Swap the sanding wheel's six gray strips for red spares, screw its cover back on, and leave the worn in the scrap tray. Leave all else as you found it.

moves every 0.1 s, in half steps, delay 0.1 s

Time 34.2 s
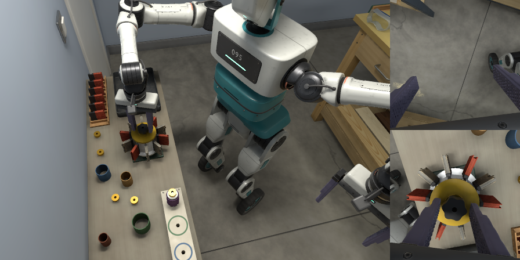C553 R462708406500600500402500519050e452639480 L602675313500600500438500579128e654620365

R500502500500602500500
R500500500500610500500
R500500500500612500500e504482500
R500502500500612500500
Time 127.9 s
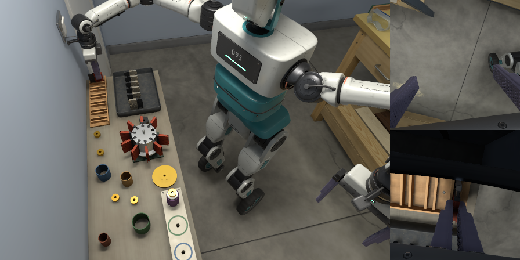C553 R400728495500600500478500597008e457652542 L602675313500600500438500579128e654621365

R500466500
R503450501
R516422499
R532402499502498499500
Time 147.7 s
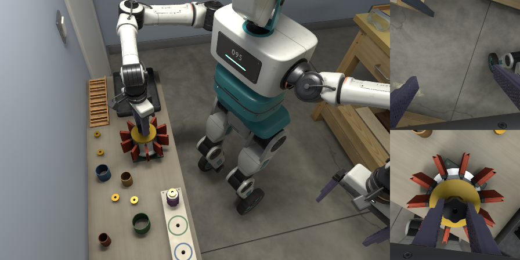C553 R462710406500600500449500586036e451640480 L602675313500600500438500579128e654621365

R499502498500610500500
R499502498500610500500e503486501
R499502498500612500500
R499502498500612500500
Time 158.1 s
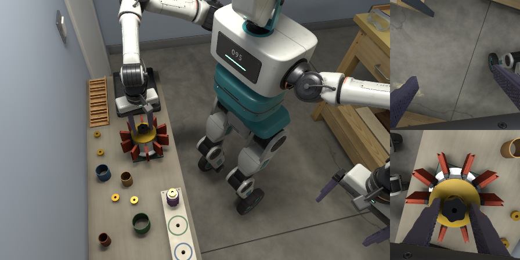C553 R462710406500600500409500459050e457624479 L602675313500600500438500579128e654621365

R500500500500452500500
R500500500500422500500
R500502500500398500500
R500502500500386500500
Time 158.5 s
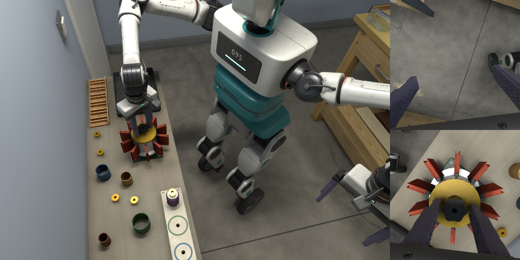C553 R462710406500600500435500424050e456626479 L602675313500600500438500579128e654621365

R500500500500382500500
R500500500500382500500e495512503
R500500500500382500500
R500500500500382500500
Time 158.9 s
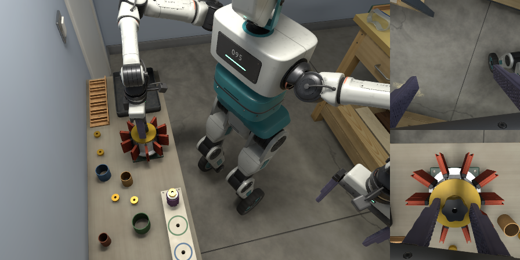C553 R462710406500600500507500400050e454630479 L602675313500600500438500579128e654621365

R500500500500382500500
R500500500500384500500
R500500500500384500500
R500500500500382500500
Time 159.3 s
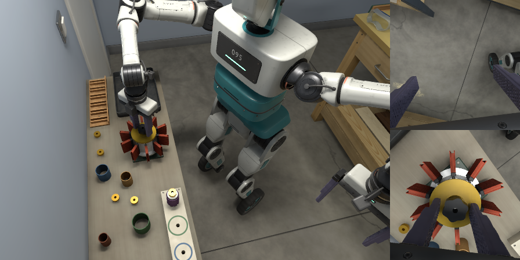C553 R462710406500600500588500452050e453633480 L602675313500600500438500579128e654621365

R500500500500382500500e498508501
R500500500500382500500
R500500500500382500500
R500500500502382499500
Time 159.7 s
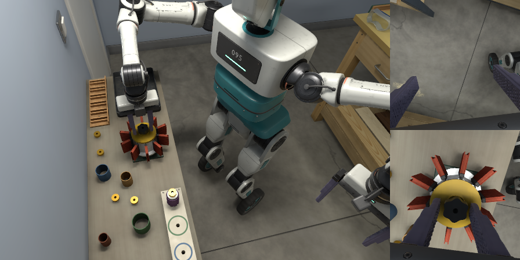C553 R462710406500600500596500529050e452636480 L602675313500600500438500579128e654621365

R500500500502382499500
R502500499500382500500e498506501
R500500500500384500500
R500500500500384500500
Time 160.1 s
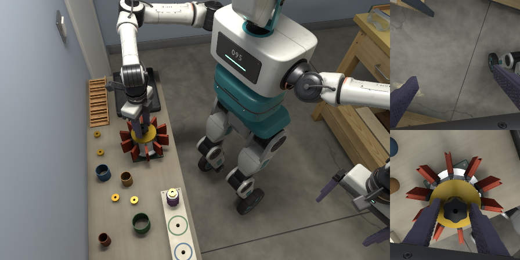C553 R462710406500600500527500596050e452639480 L602675313500600500438500579128e654621365

R500502500500382500500
R500502500500382500500
R500500500500382500500e500502500
R500500500500392500500
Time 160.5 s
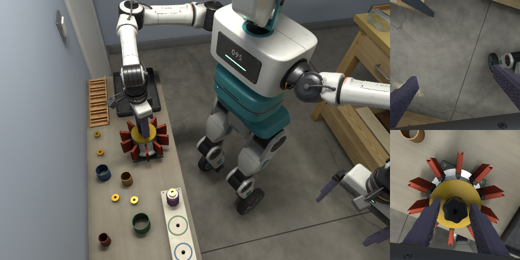C553 R462710406500600500442500581050e451641480 L602675313500600500438500579128e654621365

R500498500500408500500
R500500500500436500460
R500500500500472500460
R500500500500494500460
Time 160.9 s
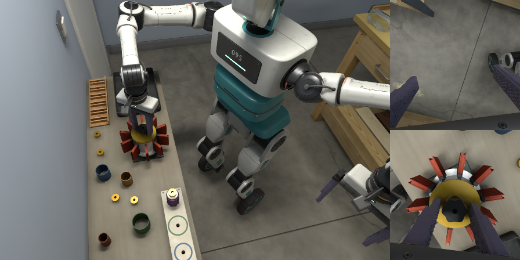C553 R462710406500600500406500535050e451642480 L602675313500600500438500579128e654621365

R500500500500500500460
R500500500500500500490
R500500500500500500490
R500500500500518500490
R500500500500550500500
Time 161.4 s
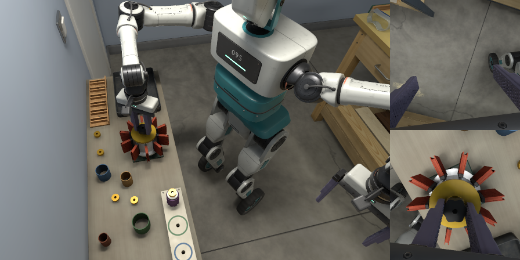C553 R462710406500600500407500536036e451642480 L602675313500600500438500579128e654621365

R500500500500580500500
R500500500500602500500
R500500500500612500500
R500500500500616500500e502488496
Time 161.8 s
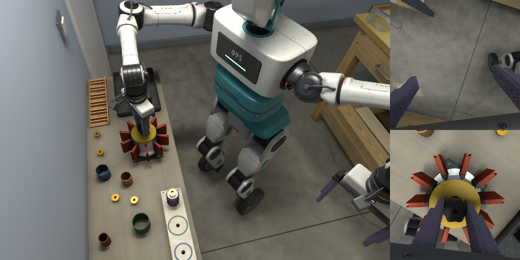C553 R462710406500600500447500585036e451641480 L602675313500600500438500579128e654621365

R500500500500618500500
R500500500500618500500
R500500500500618500500e503486498
R499500498500618500500
